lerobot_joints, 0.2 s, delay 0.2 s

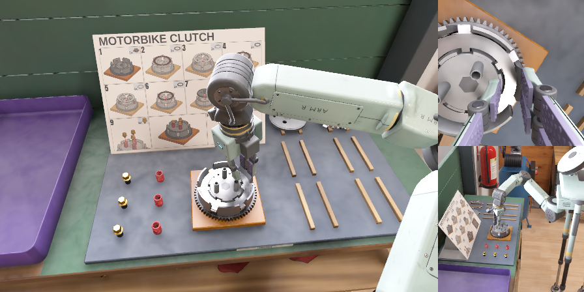R joints 46 114 -74 115 -68 100 42, 630 89 88, 8 -14 -99, 50 -85 16, 21. Torso joints 580. Camera 225 178 590, 69 -7 -72, -10 -100 0
{"j1.pos": 46.2, "j2.pos": 113.7, "j3.pos": -73.9, "j4.pos": 114.8, "j5.pos": -68.4, "j6.pos": 99.6, "j7.pos": 42.1, "grip.pos": 18, "t1.pos": 579.7}

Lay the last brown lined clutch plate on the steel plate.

{"j1.pos": 46.2, "j2.pos": 114.4, "j3.pos": -73.0, "j4.pos": 113.9, "j5.pos": -67.5, "j6.pos": 100.4, "j7.pos": 41.6, "grip.pos": 18, "t1.pos": 579.8}
